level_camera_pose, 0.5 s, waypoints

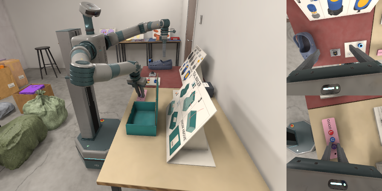R -32 520 1000, 17 93 33, 89 0 -46, 22. L 182 337 1470, 0 100 0, -10 0 -99, 128. Base. Camera 1367, -2 46 89, 100 4 0
R492630500517593533589500454022 L545584618500600500490500401128 B500500500

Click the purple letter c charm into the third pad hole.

R492629500516594531589500454037 L546584618
